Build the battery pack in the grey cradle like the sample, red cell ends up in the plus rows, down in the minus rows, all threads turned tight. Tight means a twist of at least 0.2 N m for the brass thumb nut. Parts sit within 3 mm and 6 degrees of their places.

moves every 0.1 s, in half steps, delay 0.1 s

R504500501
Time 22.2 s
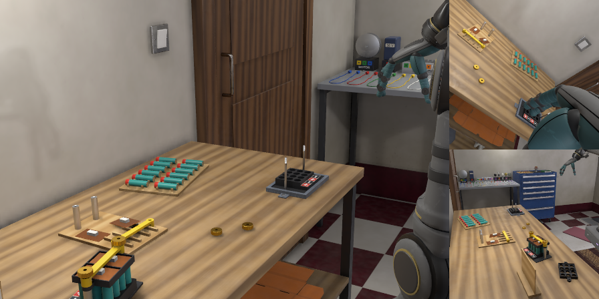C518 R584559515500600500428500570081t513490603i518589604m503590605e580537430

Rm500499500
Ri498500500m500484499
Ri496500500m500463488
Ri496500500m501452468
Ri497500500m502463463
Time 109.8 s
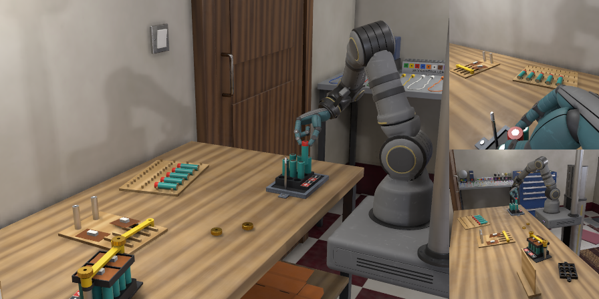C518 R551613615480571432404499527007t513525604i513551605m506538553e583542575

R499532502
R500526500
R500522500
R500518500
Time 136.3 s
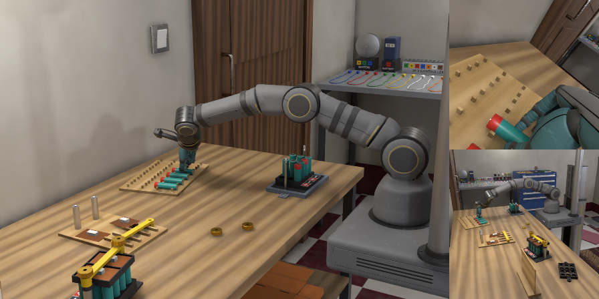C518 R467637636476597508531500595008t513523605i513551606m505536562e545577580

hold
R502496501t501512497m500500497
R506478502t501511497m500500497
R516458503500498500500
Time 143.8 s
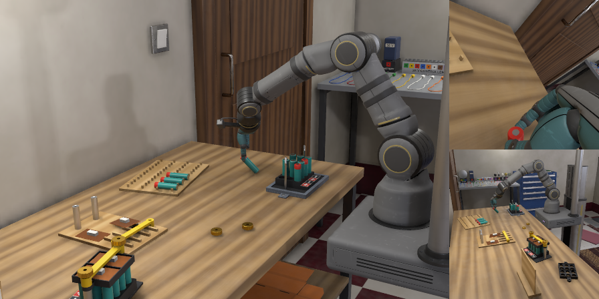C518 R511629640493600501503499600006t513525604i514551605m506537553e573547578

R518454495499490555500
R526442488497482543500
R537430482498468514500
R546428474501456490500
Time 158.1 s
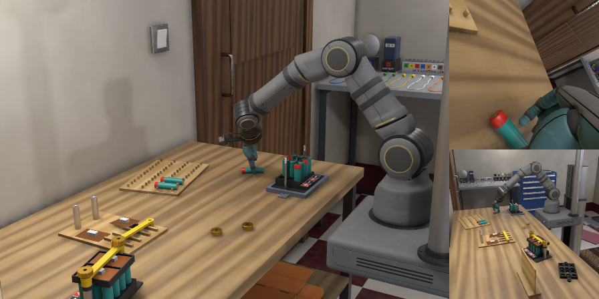C518 R517638640516599500503500600020t512517604i513562605m505536562e568550579

R485502502499500465500
R482504503499500465500
R480504501499498465500
R480506501499498465500
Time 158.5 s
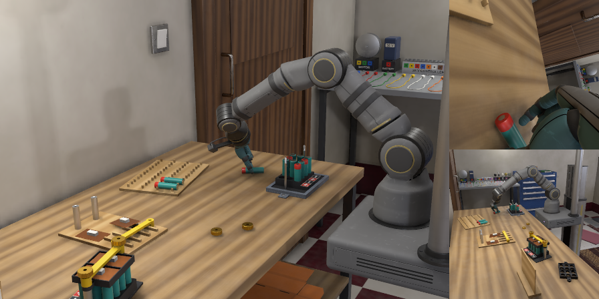C518 R515638640537593499503500600020t512517604i513562605m505536562e561557581

R480506501499498465500
R479506503499500465500
R480506501501500466500
R480506501501500469500
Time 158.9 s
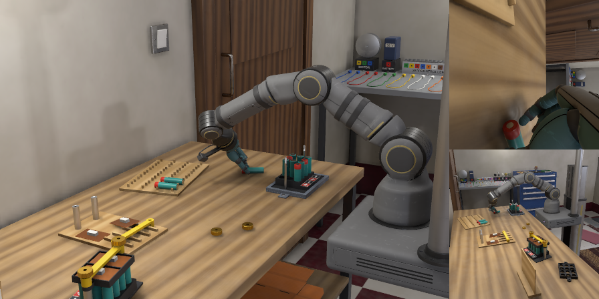C518 R512639640556583499502500600020t512516604i513562605m505536562e552567583

R486506501501500474500
R490504502500500482500
R496502502499500489500
hold
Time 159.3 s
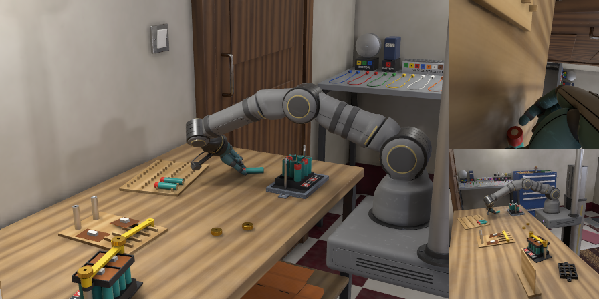C518 R510640640570572499502499600020t512516604i513562605m505536562e546578583

hold
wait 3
Rt500505500i500495500
hold
Rt500505500i500495500
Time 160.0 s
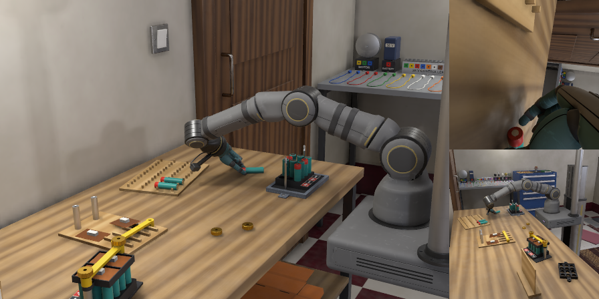C518 R510640640571571499502500600019t512517604i513562605m505536562e545580583

Rt500505500i500495500
Rt500504500i500495500
Rt500504500i500495500
Rt500504500i500494500
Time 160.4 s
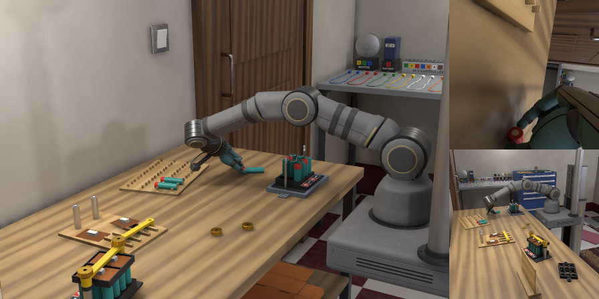C518 R510640640571571499502500600011t512523605i513556606m505536562e545580583

Rt500504500i500494500
Rt500502499i500496499
Rt501507498i501493497m500500499
Rt501511497i502490496m500500497
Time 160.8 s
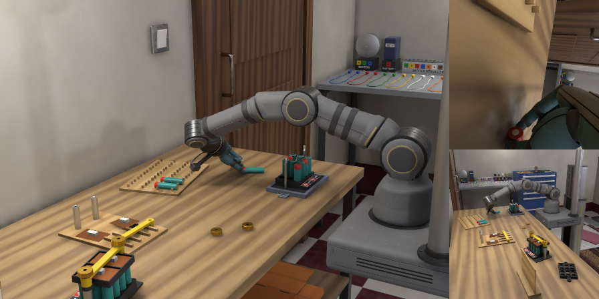C518 R510640640571571499502500600007t512525605i513552606m505536562e545580583

hold
R502494501500500506500t501512497i501490497m500500497
R503488500501500517500i501490497m500500497
R504478501501500533500
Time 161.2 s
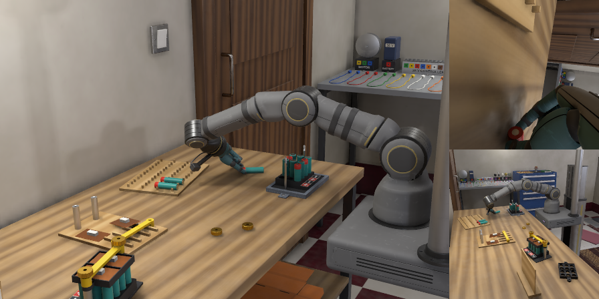C518 R510640640570571499502500600006t512525605i513551605m505537559e546579583

R507468501500500548500m500500497
R509464502500500558500e573396495
R511462499500500564500e583398490
R511464499501500565500m500500498e587408486
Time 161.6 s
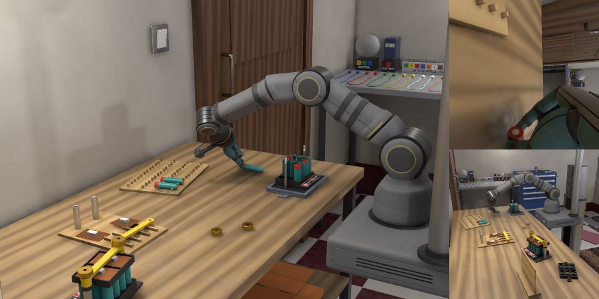C518 R510636640551586499502500600006t513526605i513552605m506537556e554565583

R511468499502500568500
R510472501502500568500
R510476501502500568500m500501498
R510476501501500565500
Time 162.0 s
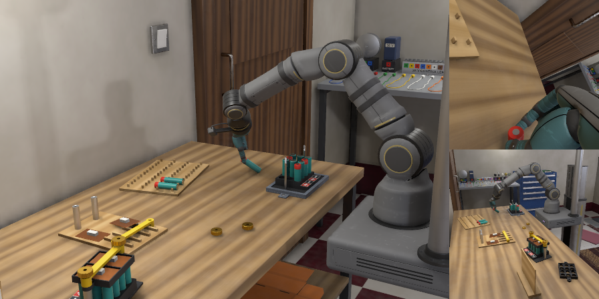C518 R510631640513599500502500600006t513526605i513552605m506537554e568550579

R513472501501500565500
R515462498500494561500
R519448487499486552500
R525434477498474530500
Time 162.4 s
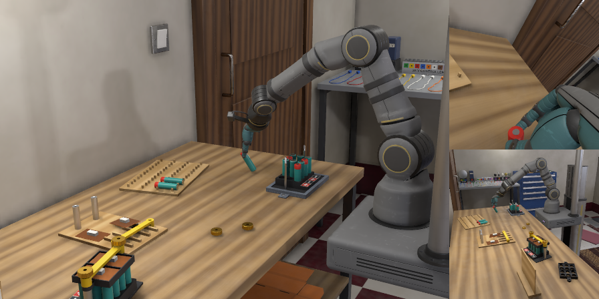C518 R511626640474596501502499600006t513526605i513552605m506538553e581542573

R533426462500460500500
R539430452503448481500
R543442445505442476500
R547458440503438481500
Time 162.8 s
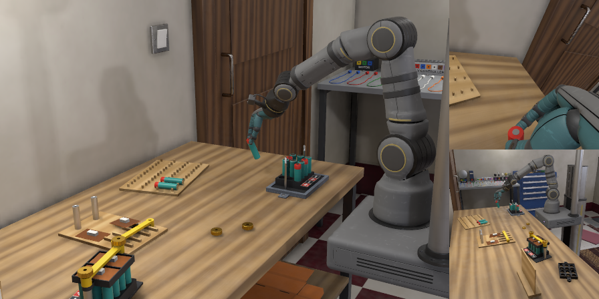C518 R516614634466594495482499598006t512526605i513552605m506538553e593538565

R550470440499436492500
R550480443492436506500
R546484447483440520500
R541488453474444530500
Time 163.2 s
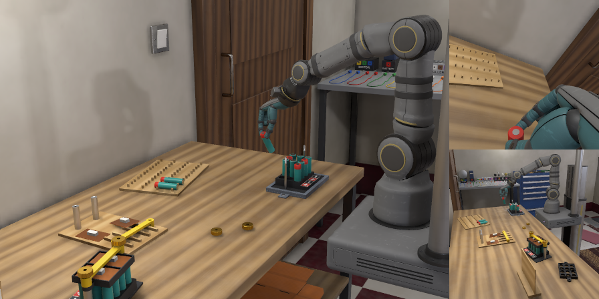C518 R526608624476596485447500585006t512526605i513552605m506538553e602537556

R537488461467450535500
R532490467461456535500
R528488471458462535500
R523496477464468529500
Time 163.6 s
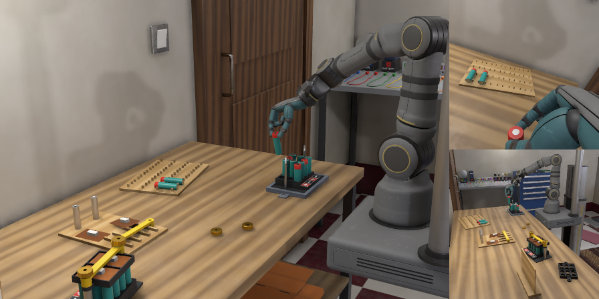C518 R533606615467586461424501565006t512526605i513552605m506538553e606537557

R516514485473478522500
R509522492484488512500
R504518498490494505500
hold
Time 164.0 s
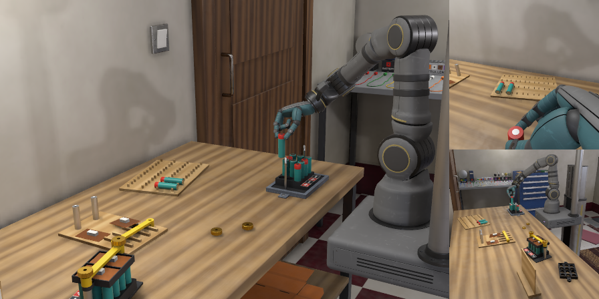C518 R535606612463573442416500554006t512526605i513552605m506538553e601537563

hold
hold
R498502499
R498508499
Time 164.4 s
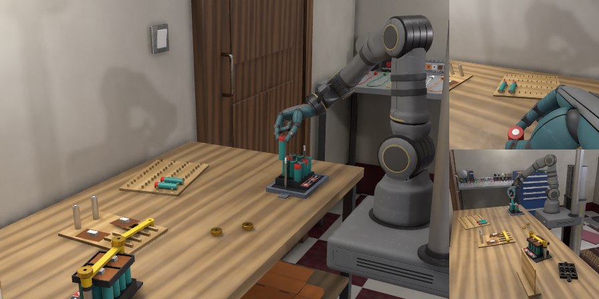C518 R536607611463571440415500552006t512526605i513552605m506538553e599537564

R498522499
R499534502
R499540502
R500538503
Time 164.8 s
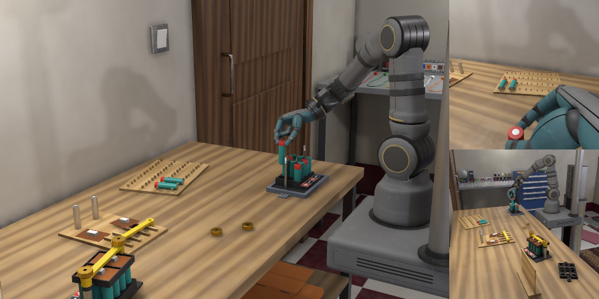C518 R536611611463571440415500552006t512526605i513552605m506538553e598537565

R500536500
R500534500
R500528500501500498500
R499522502
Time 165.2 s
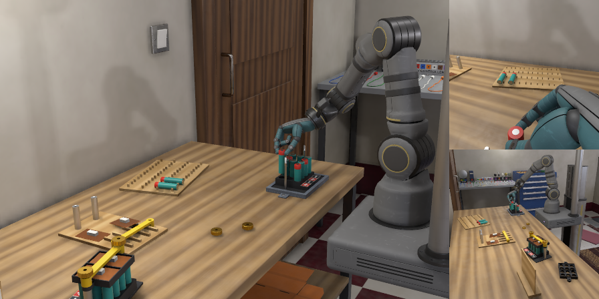C518 R536618611463571440415500552006t512526605i513552605m506538553e595538569

R499518502
R499518502
R500518500
R500516503
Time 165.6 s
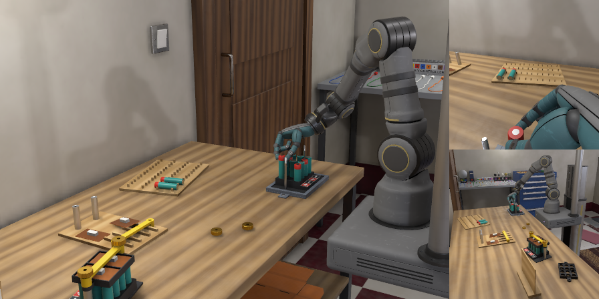C518 R536621611464571440415500552006t512526605i513552605m506538553e593539571

R500516503
R500516503
R500510500
hold
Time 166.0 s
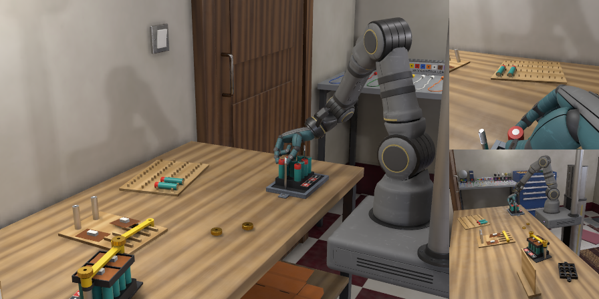C518 R536624611464571440415500552006t512526605i513552605m506538553e591539572

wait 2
Rt501506498i501495498
Rt501500500i500499500
Rt500499500i500501500
R499498502t500498500i500501500
